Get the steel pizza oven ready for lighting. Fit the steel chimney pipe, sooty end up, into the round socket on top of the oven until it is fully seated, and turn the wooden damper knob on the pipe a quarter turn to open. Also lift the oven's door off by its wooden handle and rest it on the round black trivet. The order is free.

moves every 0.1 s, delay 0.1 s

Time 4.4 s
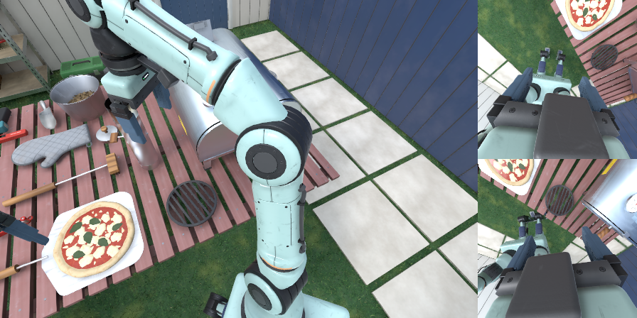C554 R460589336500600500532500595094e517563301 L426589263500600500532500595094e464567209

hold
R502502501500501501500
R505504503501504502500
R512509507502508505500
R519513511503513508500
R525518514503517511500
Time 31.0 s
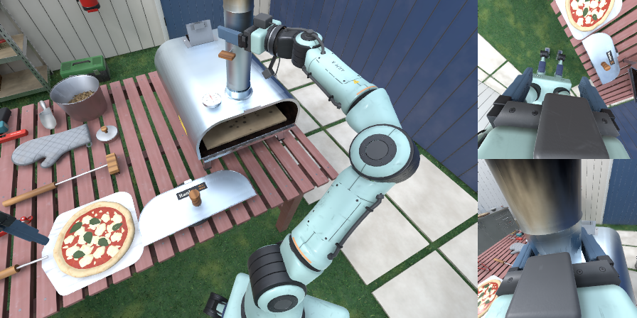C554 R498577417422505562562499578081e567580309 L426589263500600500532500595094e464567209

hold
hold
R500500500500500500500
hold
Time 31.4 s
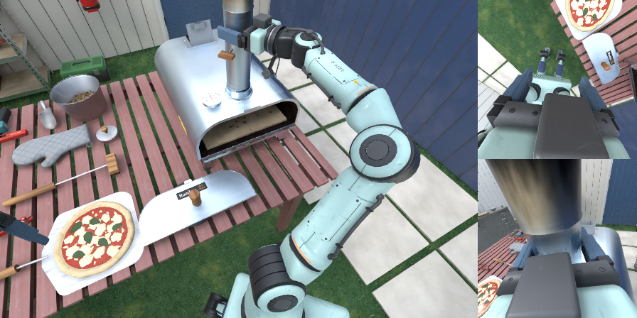C554 R498577417422505562562499578081e567580309 L426589263500600500532500595094e464567209

hold
hold
R500499500
hold
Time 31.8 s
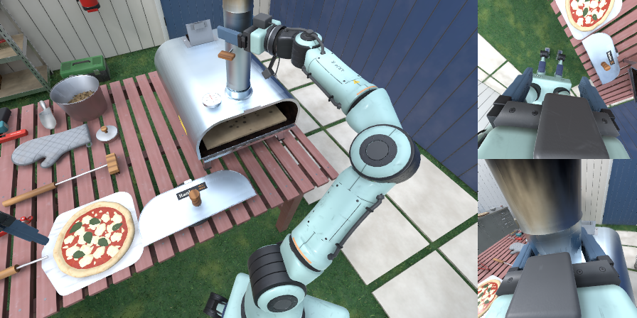C554 R498577417422505562563499578081e567580309 L426589263500600500532500595094e464567209

hold
hold
hold
hold
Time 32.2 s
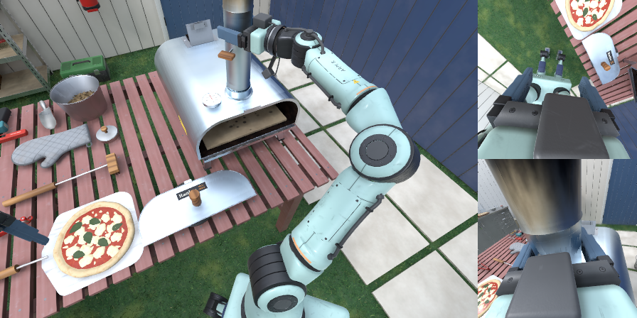C554 R498577417422505562562499578081e567580309 L426589263500600500532500595094e464567209

hold
hold
R500500500500500500514
hold
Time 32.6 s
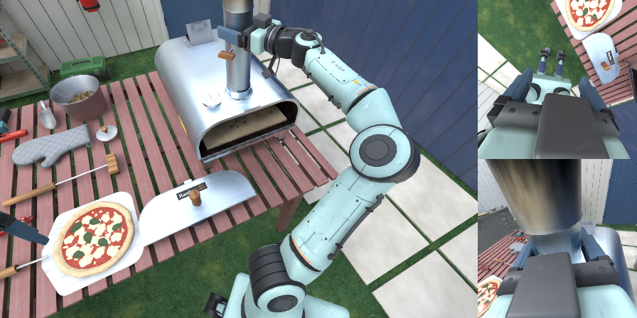C554 R498577417422505562562499578094e567580309 L426589263500600500532500595094e464567209

hold
R502501498500502500500
R506502495499504500500
R513500489499509501500
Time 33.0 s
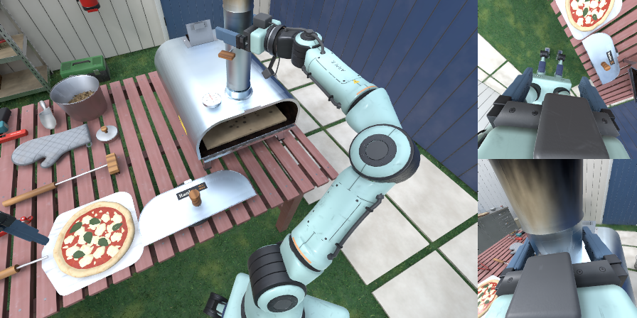C554 R498577416423505564564499577094e567580308 L426589263500600500532500595094e464567209

R520497484500515501500
R521496480501520501500
R517496479501523500500
R511498479501524500500
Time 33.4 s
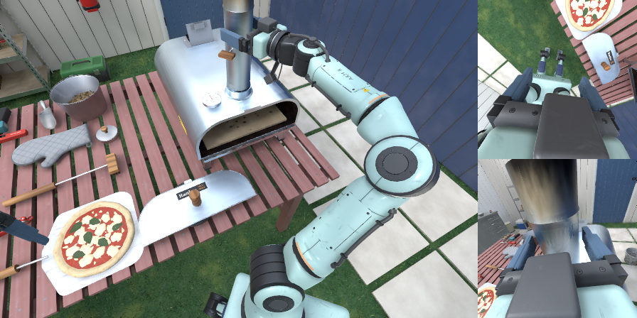C554 R504577412434504575575500566094e572578297 L426589263500600500532500595094e464567209

R508499480500524500500e509498476
R505500481501524500500e504497483
R503500483501525500500
R498500485501525500500
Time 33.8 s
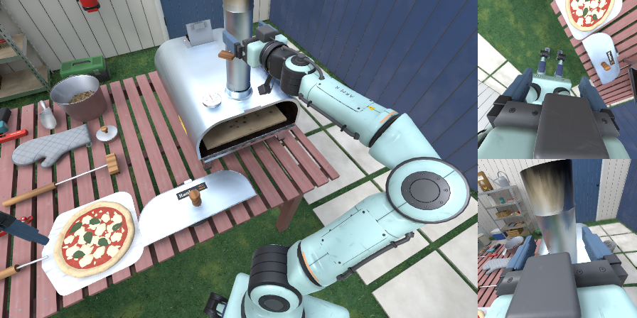C554 R507576404461503592592500539094e574577290 L426589263500600500532500595094e464567209

R495500487501525501500
R493500488501525500500
R492500488501525500500
R491500490501525500500
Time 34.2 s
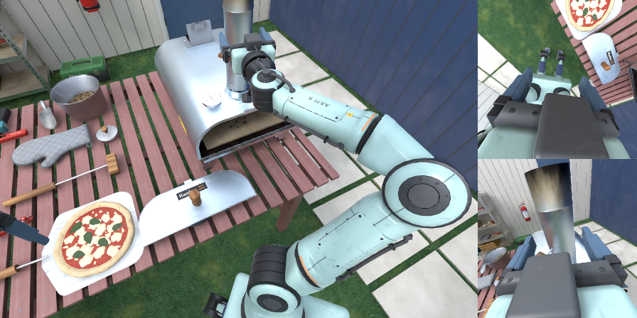C554 R505576401484502599599500516094e566571290 L426589263500600500532500595094e464567209

R490501492501525500500
R488502496501525500500
R488503499501525500494
R487506501501525500500
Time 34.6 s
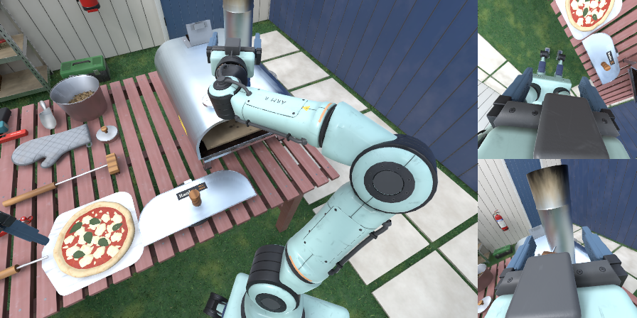C554 R502577398513501599599500487094e550565295 L426589263500600500532500595094e464567209

R488511502501524500487
R492518504501519499500
R497525507501512499495
R501525508501506500500
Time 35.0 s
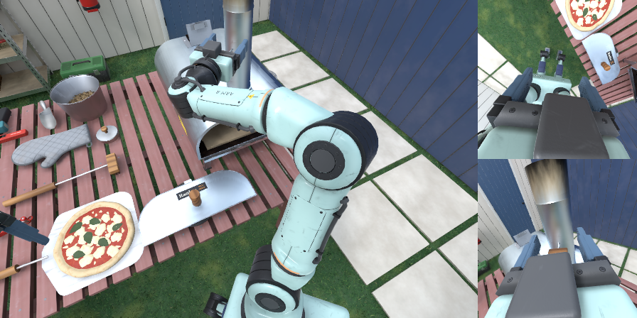C554 R498581399537500593593500463070e533563301 L426589263500600500532500595094e464567209

R503520507
R501512504
hold
hold
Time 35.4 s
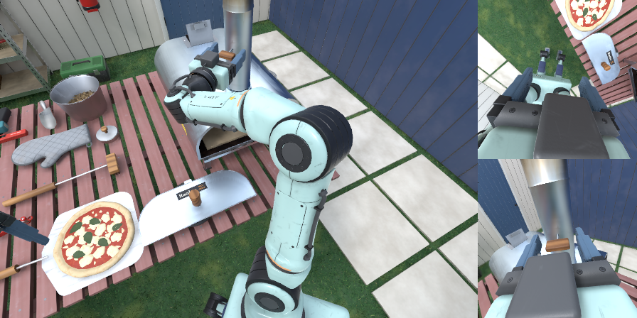C554 R499587401540500591591500460070e529563302 L426589263500600500532500595094e464567209

hold
R499500500500500500488
R498499499500500500460
R498499499500500500460
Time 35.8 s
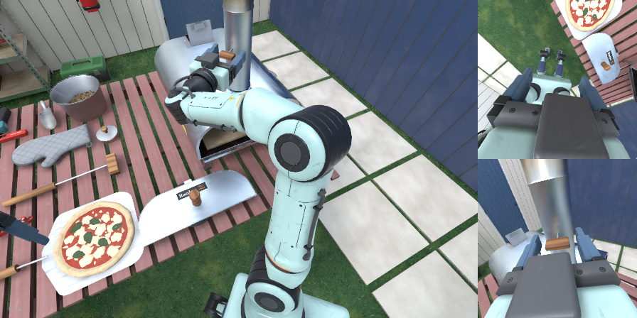C554 R498587401540500591591500460053e529563302 L426589263500600500532500595094e464567209

R499499500500500500460
R499499500
R499499500499500498500
R499500500496500491500
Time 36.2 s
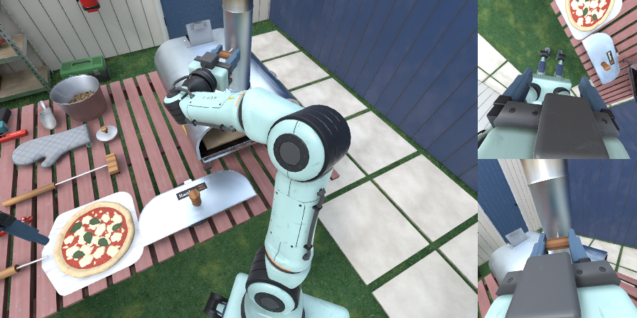C554 R498587401541500591591500459042e529563302 L426589263500600500532500595094e464567209

R499500500491500481500
R501500500486500468500
R501500500481500457500
R501500500477500449500
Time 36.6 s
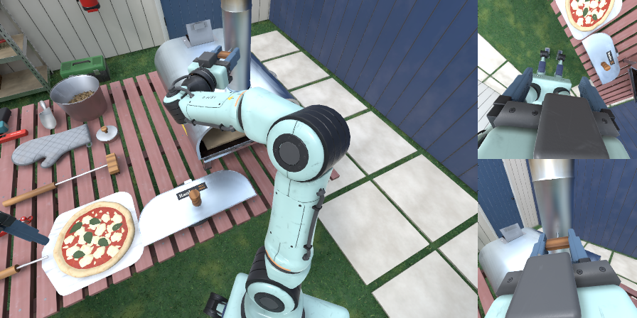C554 R498587401540500592589476461042e529563302 L426589263500600500532500595094e464567209

R500500500476500445500
R500500500475500444500
R500500500475500444500
R500500500476500447500
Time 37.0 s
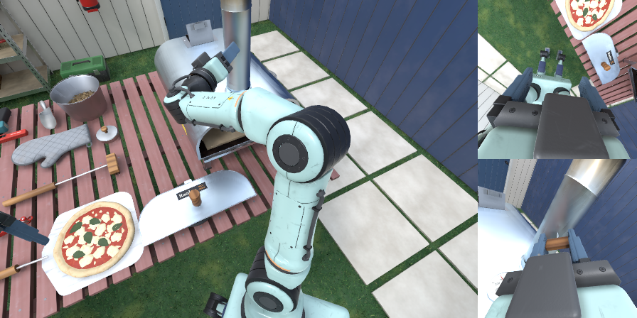C554 R498587401540500592556421475042e529563301 L426589263500600500532500595094e464567209

R500500500479500451500
R500500500483500461500
R501500500487500470500
R500500500492500482500
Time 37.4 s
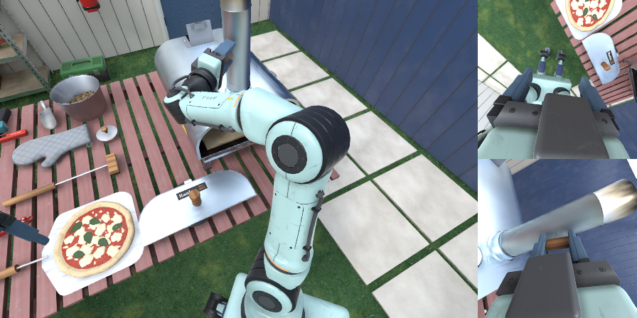C554 R498587401540500592508400496042e528563301 L426589263500600500532500595094e464567209

hold
hold
hold
hold
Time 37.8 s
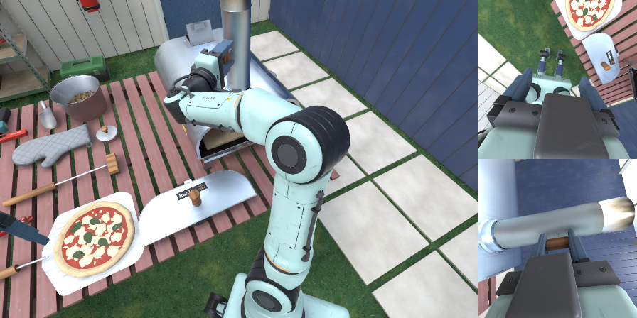C554 R498587401540500592497400501042e528563301 L426589263500600500532500595094e464567209

R500501500500500499528
hold
hold
hold
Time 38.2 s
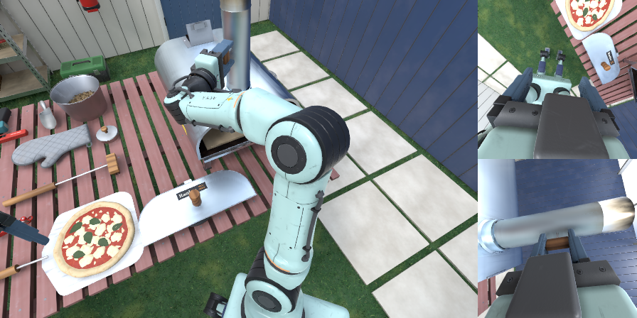C554 R498587401540499592497400501042e528563301 L426589263500600500532500595094e464567209

hold
hold
hold
hold
